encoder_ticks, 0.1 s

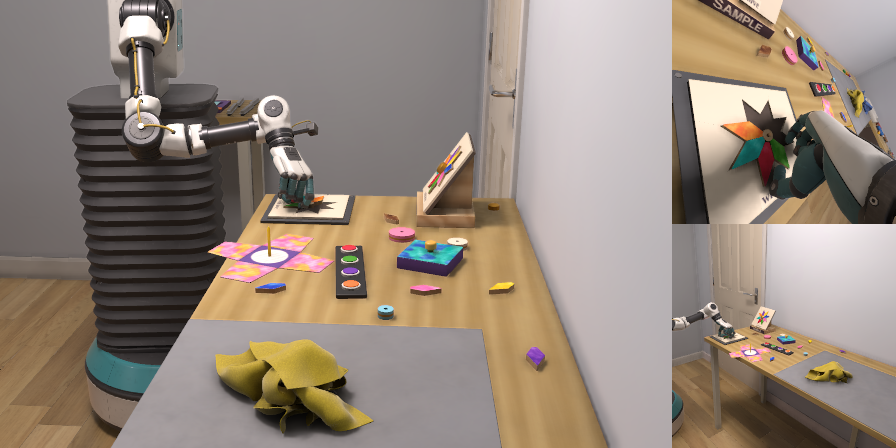R joints 2 40 101 4 -87 57, 398 -527 8, -15 -10 -98, 57 -82 0, 23, tips 16 18 107, 17 69 108, 7 44 68, -10 41 60, -21 40 55. Torso joints 319. Base. Camera 453 -2221 568, 2 94 -33, 100 -3 -1
2071,2508,3201,2089,1055,2701,23,16,18,107,17,69,108,7,44,68,-10,41,60,-21,40,55,319,0,0,2048

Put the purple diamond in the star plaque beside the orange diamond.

2077,2526,3210,2108,1040,2702,22,17,21,107,17,73,108,7,44,73,-10,39,63,-21,39,58,319,0,0,2048
